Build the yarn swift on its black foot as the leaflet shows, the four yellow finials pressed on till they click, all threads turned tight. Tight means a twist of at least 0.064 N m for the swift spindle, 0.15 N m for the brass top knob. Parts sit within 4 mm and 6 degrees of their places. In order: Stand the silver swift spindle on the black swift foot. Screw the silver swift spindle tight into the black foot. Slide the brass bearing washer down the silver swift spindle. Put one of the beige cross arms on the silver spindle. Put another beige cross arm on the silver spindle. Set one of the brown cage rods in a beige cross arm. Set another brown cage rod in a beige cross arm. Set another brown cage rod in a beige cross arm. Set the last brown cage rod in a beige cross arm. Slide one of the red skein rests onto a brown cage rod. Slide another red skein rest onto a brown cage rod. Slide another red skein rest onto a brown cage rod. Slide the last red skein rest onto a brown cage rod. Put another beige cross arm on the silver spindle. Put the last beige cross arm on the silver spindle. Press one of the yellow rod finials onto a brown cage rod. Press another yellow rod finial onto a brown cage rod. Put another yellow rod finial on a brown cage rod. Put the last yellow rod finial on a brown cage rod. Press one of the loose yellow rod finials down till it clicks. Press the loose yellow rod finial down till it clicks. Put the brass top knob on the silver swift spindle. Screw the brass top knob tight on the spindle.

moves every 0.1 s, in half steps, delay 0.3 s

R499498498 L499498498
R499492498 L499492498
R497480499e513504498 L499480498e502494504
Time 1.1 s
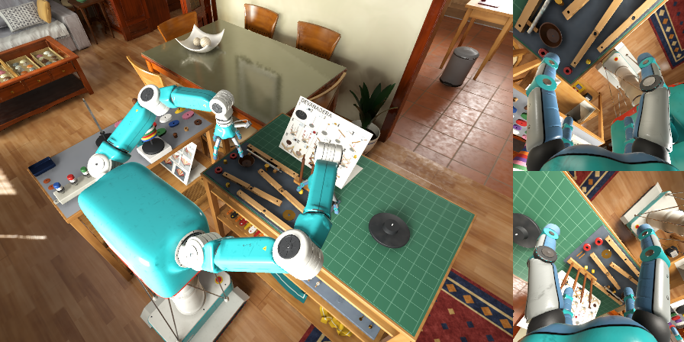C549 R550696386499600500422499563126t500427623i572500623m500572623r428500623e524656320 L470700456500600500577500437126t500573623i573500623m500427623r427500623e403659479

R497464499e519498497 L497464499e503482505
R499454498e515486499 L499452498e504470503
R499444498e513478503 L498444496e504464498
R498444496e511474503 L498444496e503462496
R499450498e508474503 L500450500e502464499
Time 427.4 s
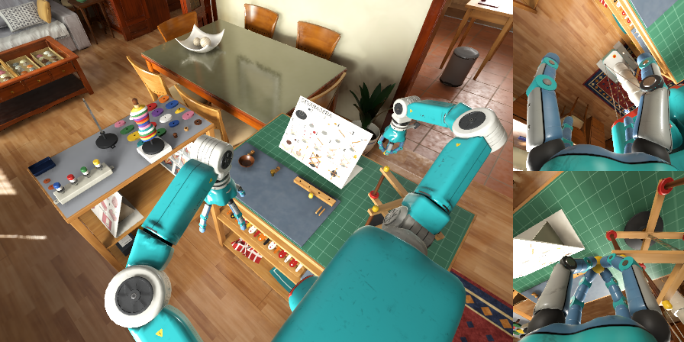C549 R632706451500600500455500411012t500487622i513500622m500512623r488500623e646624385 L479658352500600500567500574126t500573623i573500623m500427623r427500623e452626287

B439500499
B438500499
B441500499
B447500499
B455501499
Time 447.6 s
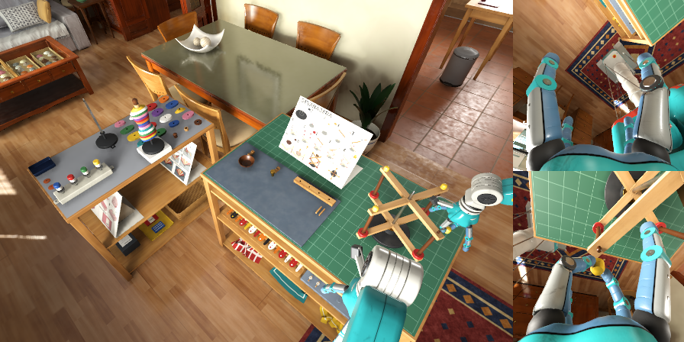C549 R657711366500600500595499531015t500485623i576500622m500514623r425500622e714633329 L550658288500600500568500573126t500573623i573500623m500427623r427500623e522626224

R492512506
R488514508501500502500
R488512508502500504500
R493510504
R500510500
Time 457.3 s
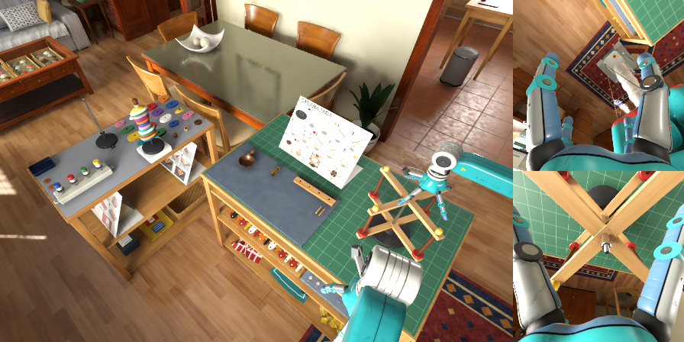C549 R650713399506600496595496530126t500396601i602500602m500602602r398500603e695659346 L550658288500600500568500573126t500573623i573500623m500427623r427500623e522626224

R506520508504500498500
hold
R502502499
hold
hold
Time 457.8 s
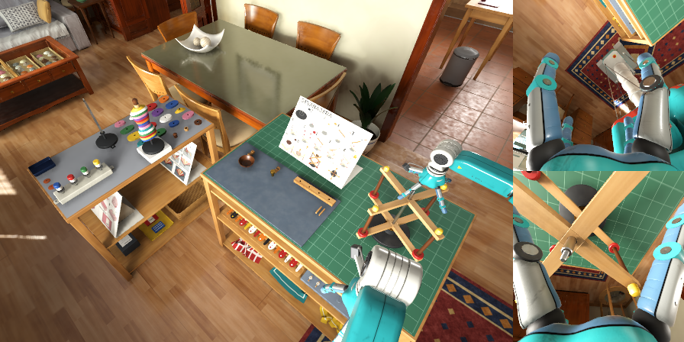C549 R654716407510600503595490530126t500396601i602500602m500602602r398500603e693661347 L550658288500600500568500573126t500573623i573500623m500427623r427500623e522626224

R501506497
R501510497
R502512499500498500500
R500514500r497500496
R499514498
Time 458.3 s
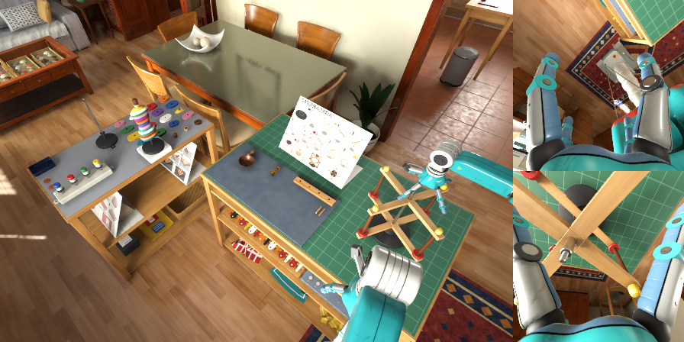C549 R654717407510599503595490530126t500396601i602500602m500602602r398500602e693661347 L550658288500600500568500573126t500573623i573500623m500427623r427500623e522626224

R501514497
R501514497
R502514499
R502514499
R502514499
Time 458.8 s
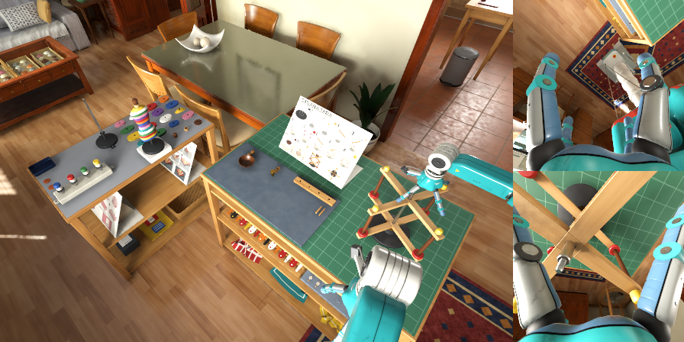C549 R654720407510599503595490531126t500396601i602500602m500602602r398500602e692662347 L550658288500600500568500573126t500573623i573500623m500427623r427500623e522626224

R501516497
R502518499m500502497
R500520500t500499499
R500524500
R502526499m500501499
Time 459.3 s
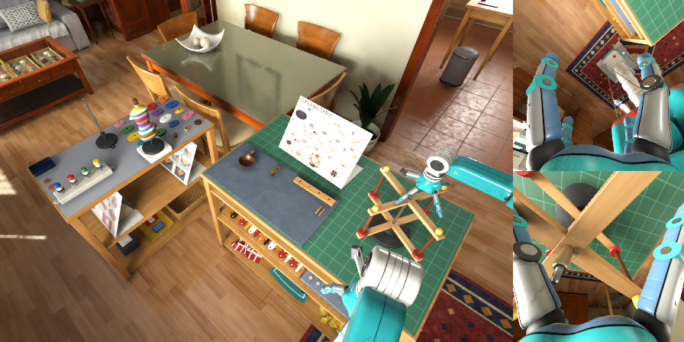C549 R654723407510599504595490531126t500395599i602500602m500605599r398500602e692664347 L550658288500600501568500573126t500573623i573500623m500427623r427500623e522626224

R501530497
R501532497
R501534497
hold
hold
hold
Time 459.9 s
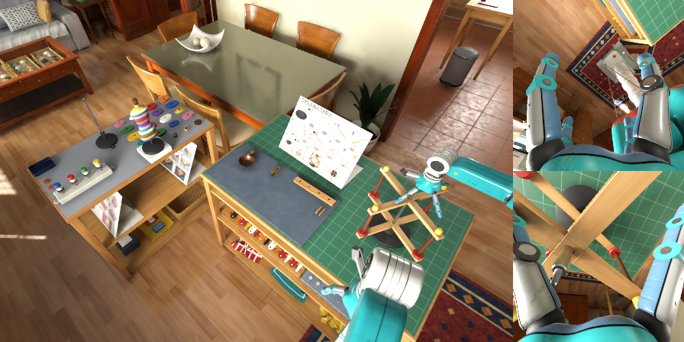C549 R654723407509600504595490531126t500395599i602500602m500605598r398500602e692664347 L550658288500600501568500573126t500573623i573500623m500427623r427500623e522626224

R502536499
R502538499
R503540496
hold
Rm500501500
R501538497
Rm500501500
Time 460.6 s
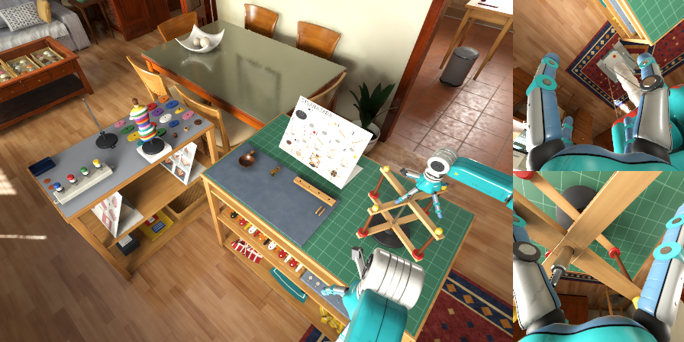C549 R654723407508600505595491531126t500395598i602500602m500605598r398500602e692664347 L550658287500600501568500573126t500573623i573500623m500427623r427500623e522626224

hold
hold
R504534498
R504526498
R501514497
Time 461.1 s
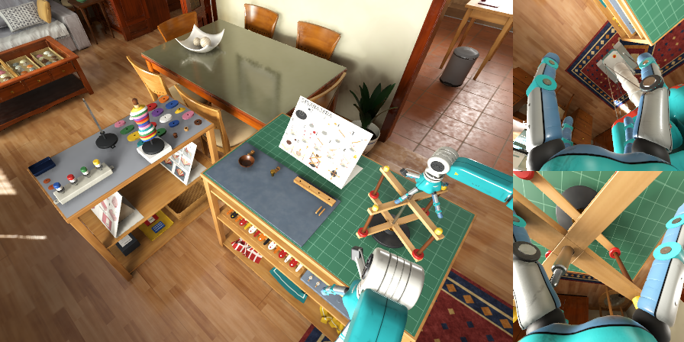C549 R654723407508600505595491530126t500395598i602500602m500605598r398500602e692664347 L550658287500600501568500573126t500573623i573500623m500427623r427500623e522626225

R501500497m500500501
R502490499
R502480499
R501470497m500502498
R501466497
R502470499
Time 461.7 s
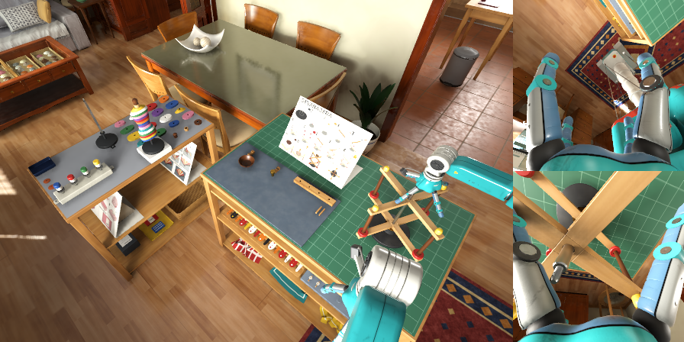C549 R654722407510599503595490531126t500395599i602500602m500604601r398500602e692663347 L550658288500600500568500573126t500573623i573500623m500427623r427500623e522626224

R502474499
R502486499
hold
hold
Ri503500497
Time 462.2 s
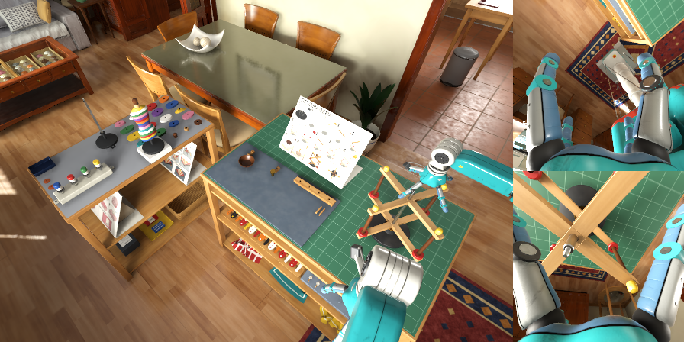C549 R654714407510599503595490531126t500395599i602500602m500604600r398500602e693660347 L550658288500600500568500573126t500573623i573500623m500427623r427500623e522626224

Rt500504504i499500501m500497503r501500501
Rt500514514i489500511m500487512r511500510
Rt500523519i477500518m500477519r522500517
Rt500526517i473500518m500475516r525500516
Rt500519510m500482509
Rt500510505m500490504
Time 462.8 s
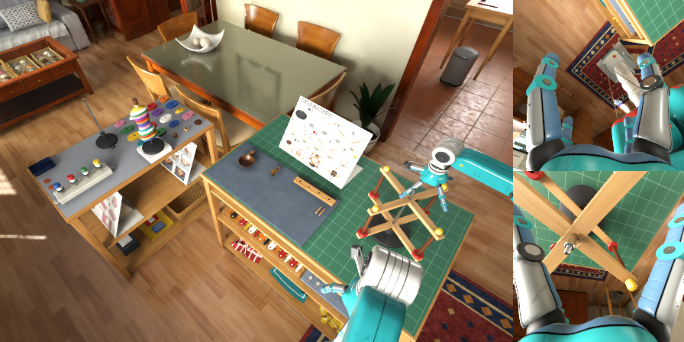C549 R654713407510599503595490531126t500401605i600500605m500599606r402500607e693660347 L550658288500600500568500573126t500573623i573500623m500427623r427500623e522626225

Ri496500502
hold
R499496498500498500500t500505500i494500501m500495500r505500500
R489476492500494500500t500512500i487500500m500488500r513500500
R478454484500490500500i488500500m500488500r512500500
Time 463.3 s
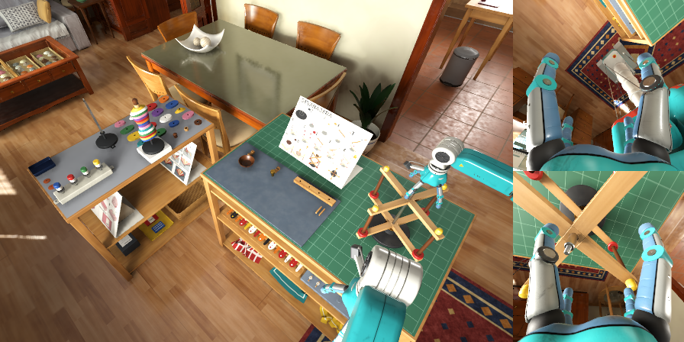C549 R654713407510599503595490531126t500427623i574500623m500573623r427500623e693660347 L550658288500600500568500573126t500573623i573500623m500427623r427500623e522626224

R477446481499490503500t500509500i491500500m500491500r506500500
R480452483499492503500i496500500r504500500
R488474490t500497501i496500501m500496501r505500501
R496494497500498500500t500501501i490500501m500490501r512500501
Rt500501499i500500499m500500499r501500499
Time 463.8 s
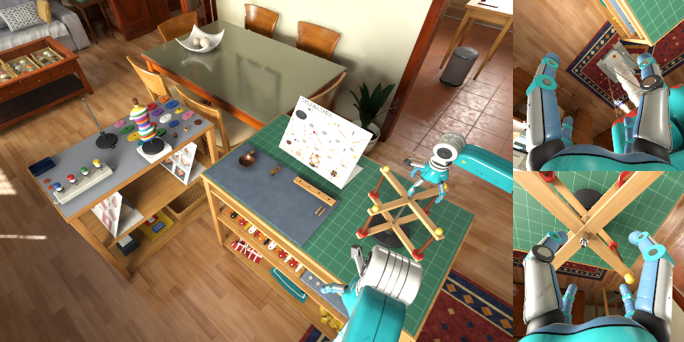C549 R650705404509600503593490537107t500440623i560500623m500560623r440500623e692657347 L550658288500600500568500573126t500573623i573500623m500427623r427500623e522626224

Rt500502499i499500499m500499499r501500499
Rt500501499i504500499m500505499r495500499
B503500500
B509500500
R500502500m500501500 B515500500
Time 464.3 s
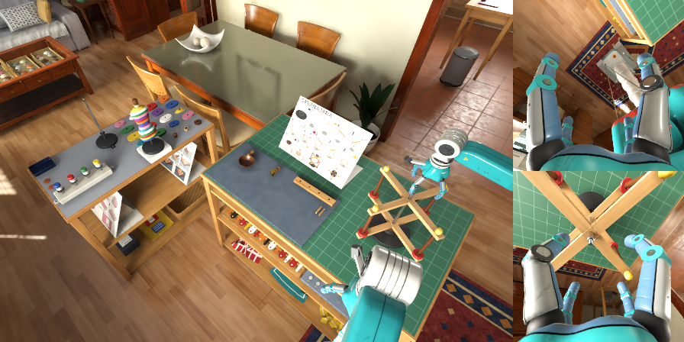C549 R649701403508600504592491539100t500441623i555500623m500555623r445500623e692656347 L550658288500600500568500573126t500573623i573500623m500427623r427500623e522626224

B521500500
B527500500
B533500499
B539500499
B545500499
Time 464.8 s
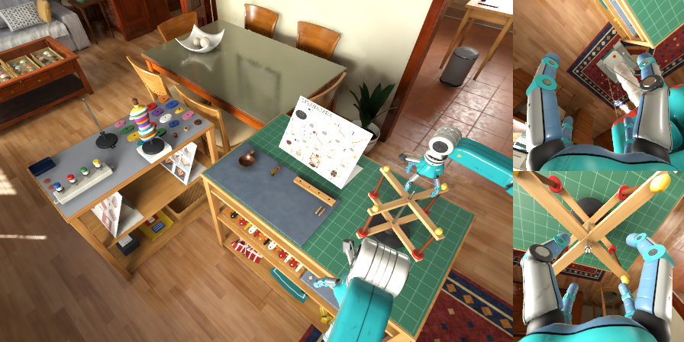C549 R644701407508600504592491539102t500442623i557500623m500558623r443500623e687656352 L546658292500600501568500573126t500573623i573500623m500427623r427500623e518626229

B550500499
B554500499
B558500498
B562500498
B564500498
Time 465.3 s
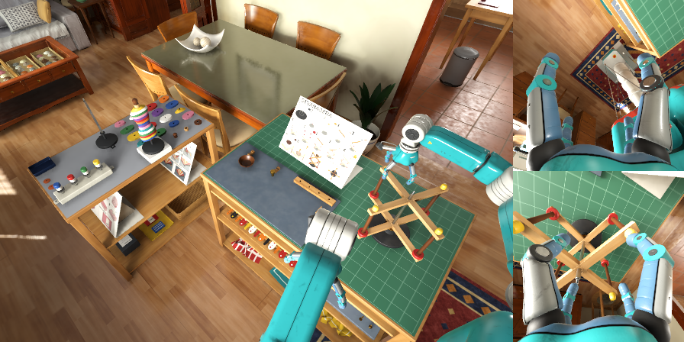C549 R628701422508600504592491539102t500442623i557500623m500558623r443500623e671655367 L529658308500600501568500573126t500573623i573500623m500427623r427500623e501626244

B567499498
B570499498
B572499500
B573499501
B573499501
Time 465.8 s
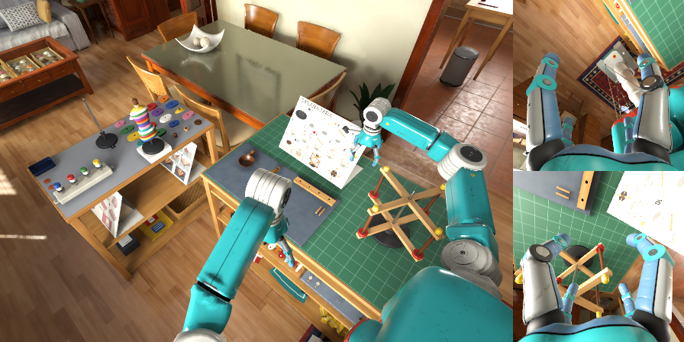C549 R603701445508600503592491538102t500442623i557500623m500558623r443500623e646656389 L504658331500600501568500573126t500573623i573500623m500427623r427500623e476626267

B572499501
B571499501
B571500502
B569500502
B567500502
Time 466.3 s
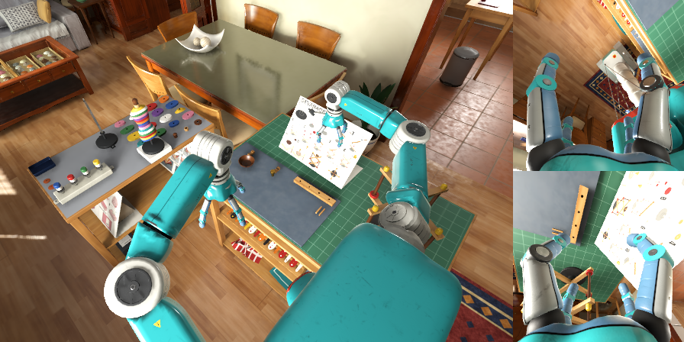C549 R575701472509600503592491538102t500442623i557500623m500558623r443500623e618656416 L475658359500600500569500573126t500573623i573500623m500427623r427500623e447626295

B564500501
B559500501
B556500501
R497510504 B551500501
R492510511498500501500 B546500500
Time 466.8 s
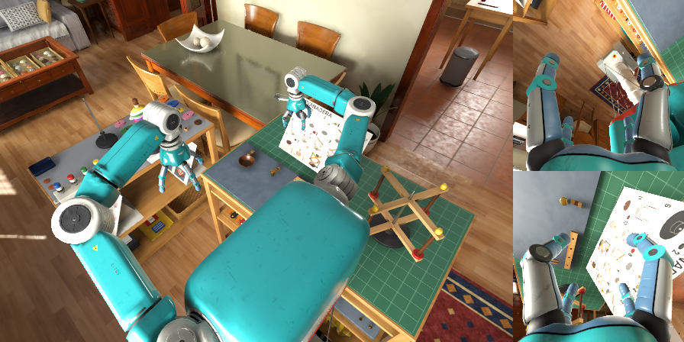C549 R544703500510599502592490538102t500442623i557500623m500558623r443500623e596652438 L444660387501600499568500573126t500573623i573500623m500427623r427500623e419624318

R483508515 B542500500
B536500500
B531500500
B524500500
R504496495 B518500500
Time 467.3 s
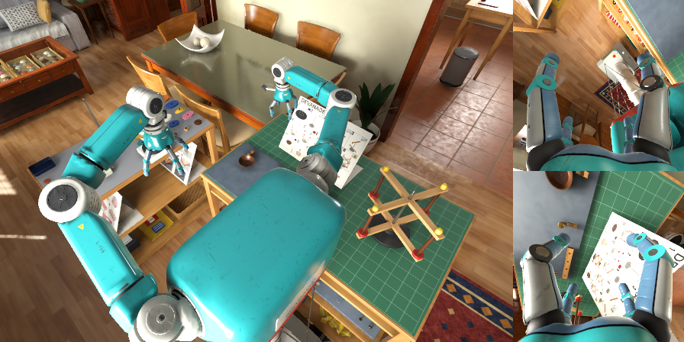C549 R528702516508600503592492538102t500442623i557500623m500558623r442500623e573654458 L428658402500600500569500573126t500573623i573500623m500427623r427500623e399625338

B512500500
B506500500
hold
R506494495
hold
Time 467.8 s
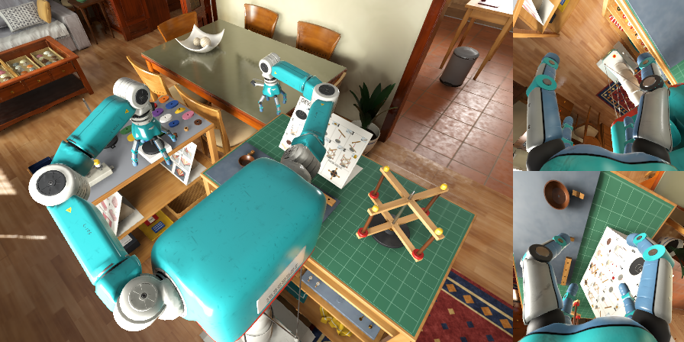C549 R518702525508600503592491538102t500442623i557500623m500558623r442500623e563655467 L419659411500600500569500573126t500573623i573500623m500427623r427500623e391625346

hold
hold
hold
hold
hold
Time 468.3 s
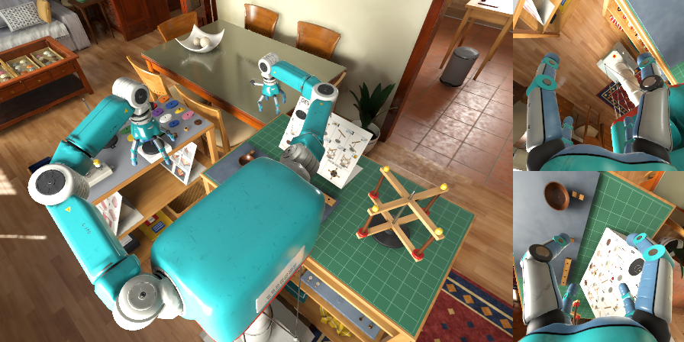C549 R518702525508600503592491538102t500442623i557500623m500558623r442500623e563655468 L419658411500600500569500573126t500573623i573500623m500427623r427500623e390625347

R490518489500496500500
R477538482499490503500
R465560475499486503500
R455574469499484503500
R450584465497482504500
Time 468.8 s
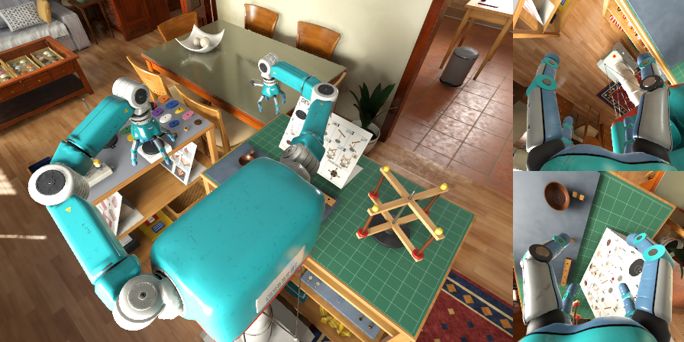C549 R517703524508600503592491539102t500442623i557500623m500558623r442500623e563655468 L419658411500600500569500573126t500573623i573500623m500427623r427500623e390625347

R447590462497480504500
R445592463497478504500
R445594463498478505500
R443592464498478505500
R445592463497480504500
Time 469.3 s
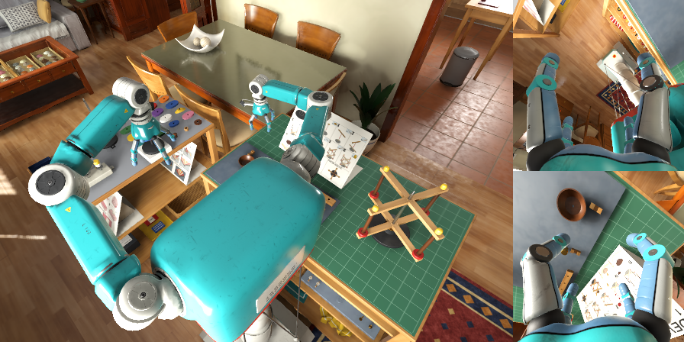C549 R505725516505600502585495553102t500442623i557500623m500558623r442500623e560665469 L419658411500600500569500573126t500573623i573500623m500427623r427500623e390625347

R449588466497482504500
R457582468500484504500
R474566480501488502500
R488550490
R497526495501498502500
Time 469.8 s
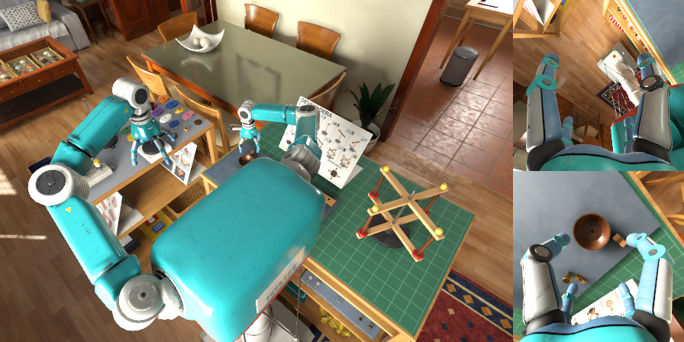C549 R489751506501600500573499569102t500442623i557500623m500558623r442500623e550680469 L419658411500600500569500573126t500573623i573500623m500427623r427500623e390625347

R501506497
hold
hold
hold
hold
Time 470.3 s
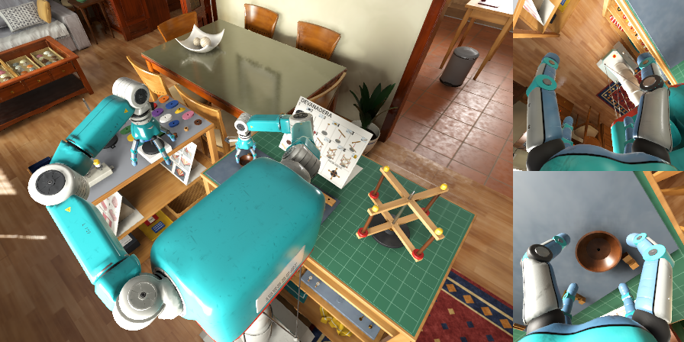C549 R485763504500600500568500573102t500442623i557500623m500558623r442500623e546686468 L419658411500600500569500573126t500573623i573500623m500427623r427500623e390625347

hold
R503492496
R503490496
R502494499
hold
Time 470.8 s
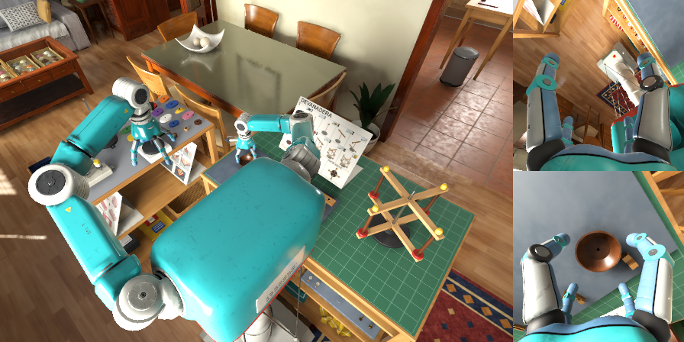C549 R485763504500600501569500573102t500442623i557500623m500558623r442500623e546686468 L419658411500600500569500573126t500573623i573500623m500427623r427500623e390625347

hold
R501500497
R501514497
R503530496497498499500
R501536497
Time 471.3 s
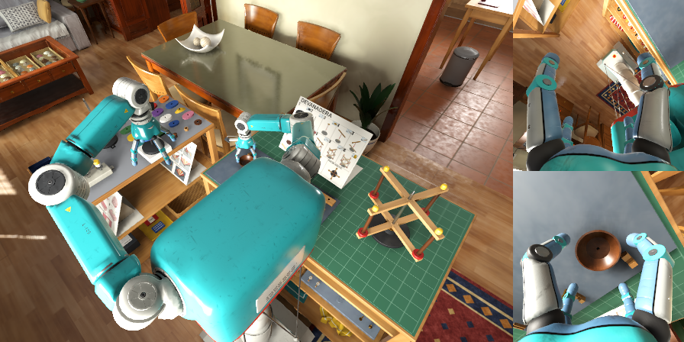C549 R485762504500600501569500573102t500442623i557500623m500558623r442500623e546686468 L419658411500600500569500573126t500573623i573500623m500427623r427500623e390625347

R501534497500498500500
R504530498
R503526496
R501520497
R502514499
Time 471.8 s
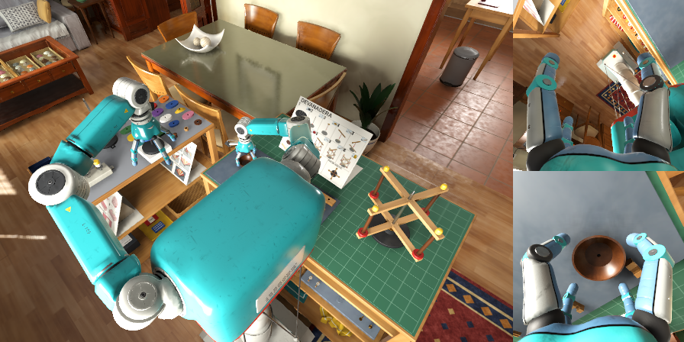C549 R485770504500600499568500574102t500442623i557500623m500558623r442500623e544690467 L419658411500600500569500573126t500573623i573500623m500427623r427500623e390625347

R501510497
R503506496
hold
R502496499
hold
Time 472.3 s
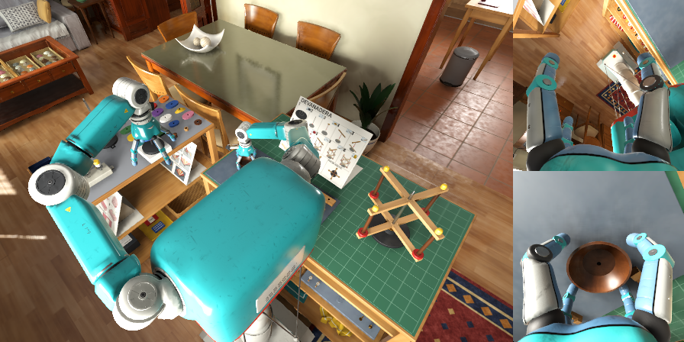C549 R485776504500600499568500574102t500442623i557500623m500558623r442500623e541693466 L419658411500600500569500573126t500573623i573500623m500427623r427500623e390625347

hold
hold
hold
hold
R501498497
